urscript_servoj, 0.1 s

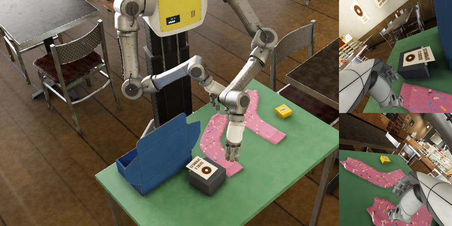R joints 16 15 -54 121 8 -82 23, 451 35 100, 0 0 -100, 73 69 0, 46, tips 13 20 134, 25 81 136, 6 82 135, -11 82 131. L joints 63 18 -78 70 43 -45 43, 734 -71 100, 0 0 -100, -82 57 0, 45, tips 14 -20 134, 25 -82 135, 6 -81 135, -11 -82 131. Torso joints 841. Base. Camera 1817 -717 1536, -68 25 -69, 40 91 -8
servoj([0.2805, 0.2556, -0.9502, 2.1169, 0.1471, -1.4269, 0.4003]) # right
rq_move(142) # right
set_thumb([0.013, 0.020, 0.134]) # right
set_index([0.025, 0.081, 0.136]) # right
set_middle([0.006, 0.082, 0.135]) # right
set_ring([-0.011, 0.082, 0.131]) # right
servoj([1.1042, 0.3185, -1.3564, 1.2264, 0.7469, -0.7838, 0.7569]) # left
rq_move(144) # left
set_thumb([0.014, -0.020, 0.134]) # left
set_index([0.025, -0.082, 0.135]) # left
set_middle([0.006, -0.081, 0.135]) # left
set_ring([-0.011, -0.082, 0.131]) # left
set_torso([0.841])
set_base([0.000, 0.000, 0.0000])

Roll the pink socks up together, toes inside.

servoj([0.2718, 0.2582, -0.9542, 2.1000, 0.1409, -1.4031, 0.3971]) # right
set_index([0.025, 0.082, 0.136]) # right
servoj([1.0900, 0.3103, -1.3565, 1.2137, 0.7233, -0.7819, 0.7765]) # left
set_thumb([0.013, -0.020, 0.134]) # left
set_index([0.025, -0.081, 0.136]) # left
set_base([0.000, 0.000, -0.0003])
